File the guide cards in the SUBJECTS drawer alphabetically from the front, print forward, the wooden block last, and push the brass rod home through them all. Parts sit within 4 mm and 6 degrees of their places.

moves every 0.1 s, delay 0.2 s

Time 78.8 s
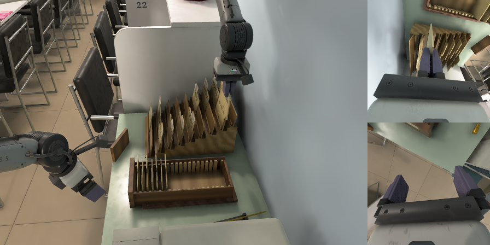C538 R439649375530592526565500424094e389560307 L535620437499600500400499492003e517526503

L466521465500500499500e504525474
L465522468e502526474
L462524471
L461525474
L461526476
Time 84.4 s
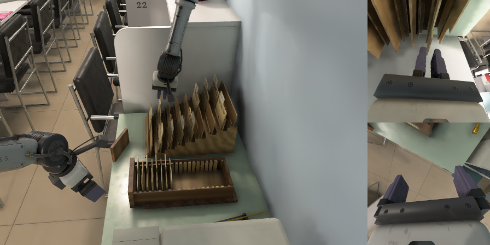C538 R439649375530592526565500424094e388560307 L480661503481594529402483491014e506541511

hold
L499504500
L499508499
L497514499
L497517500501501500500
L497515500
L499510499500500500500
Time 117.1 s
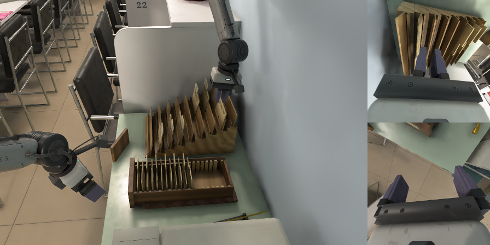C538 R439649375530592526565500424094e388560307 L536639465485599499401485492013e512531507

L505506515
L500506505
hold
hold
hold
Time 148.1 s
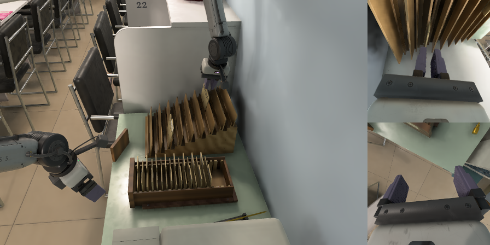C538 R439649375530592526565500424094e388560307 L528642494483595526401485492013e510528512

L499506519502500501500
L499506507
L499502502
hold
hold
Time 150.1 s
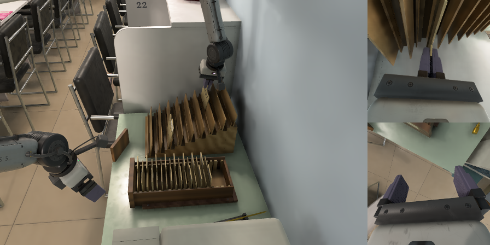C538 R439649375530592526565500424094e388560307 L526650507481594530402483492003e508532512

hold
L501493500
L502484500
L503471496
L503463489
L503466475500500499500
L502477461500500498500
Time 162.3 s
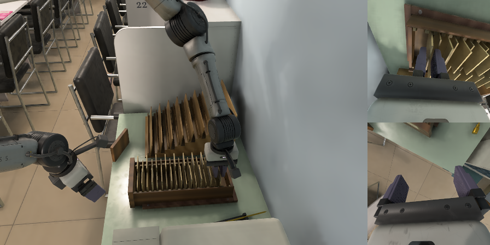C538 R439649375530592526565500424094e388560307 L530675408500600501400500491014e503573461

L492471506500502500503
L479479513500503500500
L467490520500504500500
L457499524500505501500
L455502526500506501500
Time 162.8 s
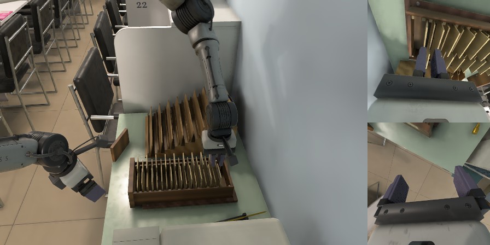C538 R439649375530592526565500424094e388560307 L526663410501600501400501494015e508566472

L455504527500506500500
L455504527500506500503
L454504526500506501500
L455504526500506501500
L454504527500506500500e491499518
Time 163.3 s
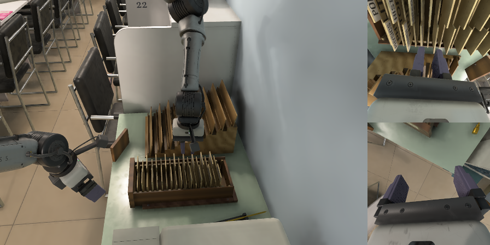C538 R439649375530592526565500424094e389560307 L503664424501600501400501504020e504565486

L455503527500506500500
L455503526500506500500
L455504527500506500504
L454504527500506501500
L455503527500506501505
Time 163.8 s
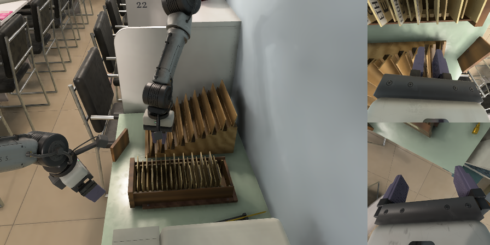C538 R439649375530592526565500424094e388560307 L479666439501600500401501515020e499565496

L455503526500506500500
L455504526500506500500
L457506524500506500500
L463508522500505500500
L475510515500503500500
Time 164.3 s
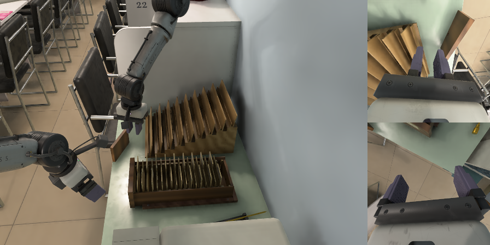C538 R439649375530592526565500424094e389560307 L455668454500600500404500526025e490567504

L487510508
L496507502
hold
hold
hold
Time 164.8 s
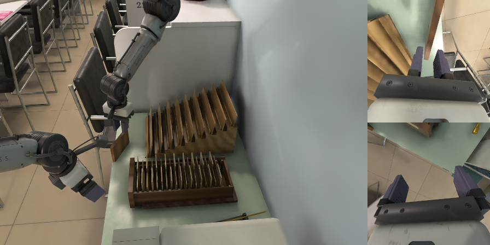C538 R439649375530592526565500424094e389560307 L444672461500600500405500531025e483571507

L501504500
L501509500500501500500
L500516500e498507492
L499520500
L500518501
L500512501500500501500
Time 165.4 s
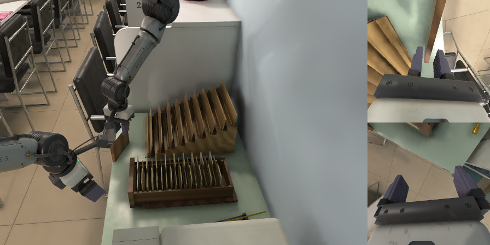C538 R439649375530592526565500424094e388560307 L444676461500600500405500532025e482573505

L501506501
hold
hold
L499499500500500500475
hold
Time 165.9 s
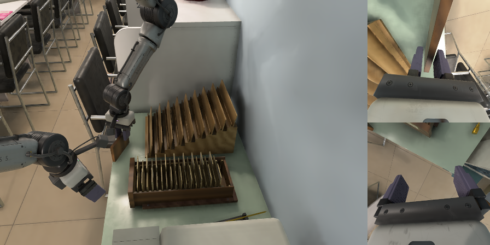C538 R439649375530592526565500424094e389560307 L444682461499600500405499532025e481575503

L500500500
hold
hold
hold
hold
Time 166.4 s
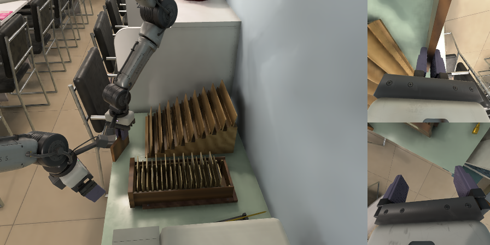C538 R439649375530592526565500424094e388560307 L444682461499600500405499532011e481575503

hold
L500493500
L501484500
L507471498
L514462495500498500500
L528463488500496500500
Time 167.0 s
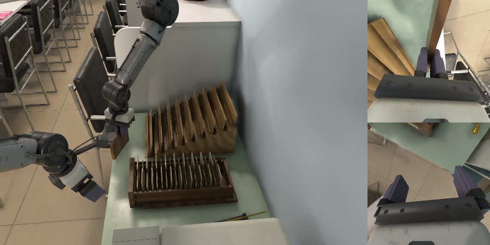C538 R439649375530592526565500424094e388560307 L444677461499600500405499532010e482574504

L539470483500495500500
L547475480500495500500
L547477480500494500500
L548478480500494500500
L548480479500494500500
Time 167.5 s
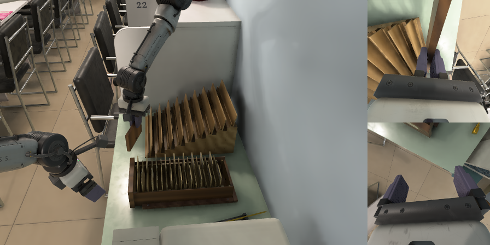C538 R439649375530592526565500424094e388560307 L462660453500600500403499525010e494562506

L549482479500494500500
L549484479500493500500e519485490
L549487480500493499500
L550489479500494499500
L550492479500494500500
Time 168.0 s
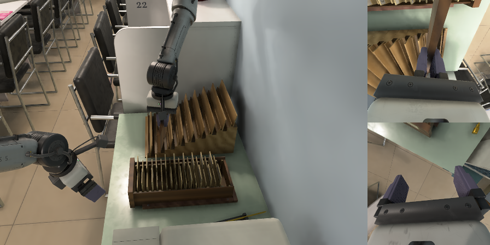C538 R439649375530592526565500424094e388560307 L487650442499600500401499513010e504553503

L552493478500493500500
L551496478500493500500
L551499478500494499500
L550504478500494499500
L548510480500494500500
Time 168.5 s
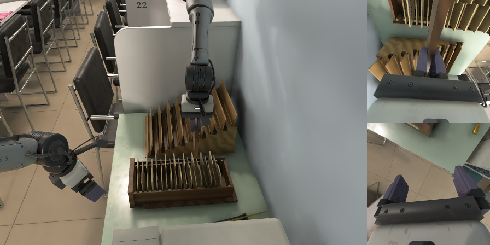C538 R439649375530592526565500424094e388560307 L514647430499600501400499501010e510551495

L537523484500495500500
L525533489499497499500
L512532495500498499500
L505522499
L501511500
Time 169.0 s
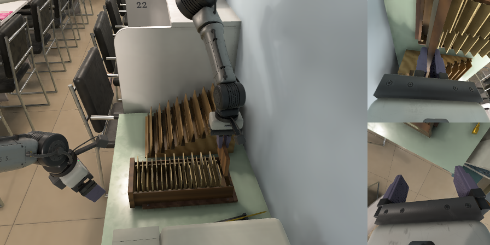C538 R439649375530592526565500424094e389560307 L534658421499600500400499492010e511559481

hold
hold
hold
L500506501
L500513501499500500500
L500518500
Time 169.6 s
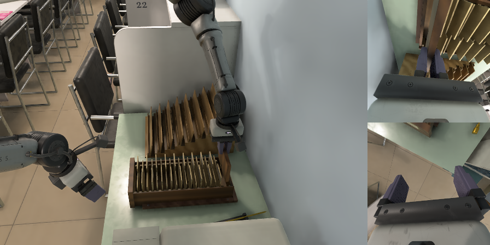C538 R439649375530592526565500424094e388560307 L534662421500600501400500492010e509563478

L500521500
L500525500
L499528500
L500524500
L500517500500500500510
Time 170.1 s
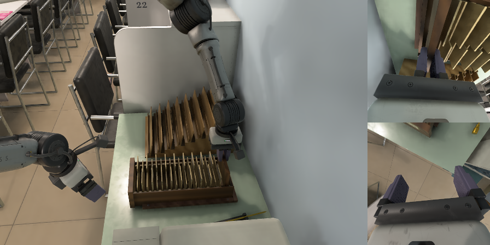C538 R439649375530592526565500424094e389560307 L535672421500600500400500492010e506568472

L500509500500500500507
hold
hold
hold
hold
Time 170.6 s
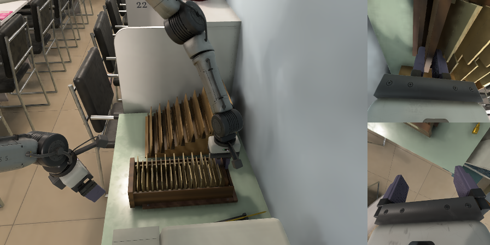C538 R439649375530592526565500424094e389560307 L534680421500600500400500492017e502573466

L500493500e506494504
L500485500
L499472500
L493465500500498500504
L480470500499494499500
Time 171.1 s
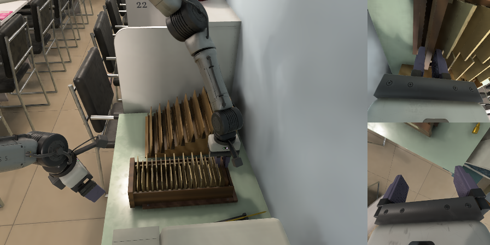C538 R439649375530592526565500424094e388560307 L534677421500600500400500492017e505571468

L465480500498490499508
L453489500498487499500
L449494499498486499505
L447496499498485498500
L446496499497485498505
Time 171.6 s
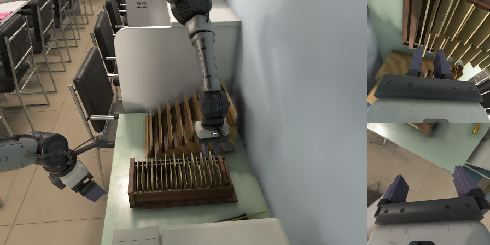C538 R439649375530592526565500424094e388560307 L521663421502600498402502479025e507564483

L447496499497485498500
L448495499497485498504
L447495499497485498500
L447496499497485498505
L447496499498485498500e475517505
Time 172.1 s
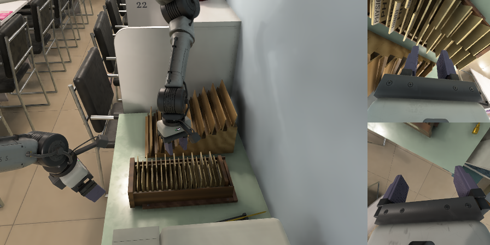C538 R439649375530592526565500424094e389560307 L493661421507600494412504453039e498569491

L448496499498485498504
L450496499498486498500
L454496500498488498500
L466497499498491499500
L480498500499494499500
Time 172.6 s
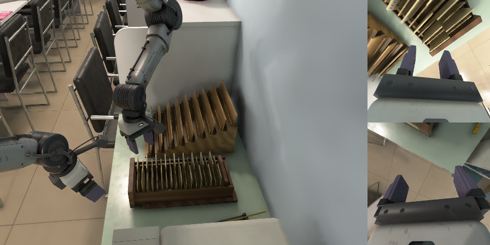C538 R439649375530592526565500424094e389560307 L465659421513599492428504431048e483578495

L492499500499497500500
L497500500
hold
hold
Le504499498
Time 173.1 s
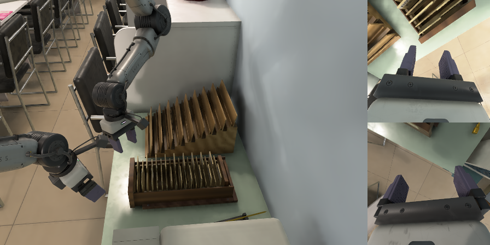C538 R439649375530592526565500424094e389560307 L455658421515599491435503424048e476582496

Le514497492
Le524494487
Le528493483
Le527492482
Le525492481
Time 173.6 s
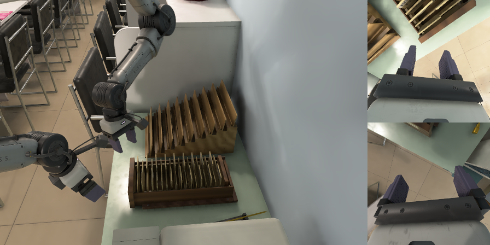C538 R439649375530592526565500424094e388560307 L455658421515599492435503424048e481580493

Le524492479
Le523492478
Le522491477
Le520491476
Le519491475
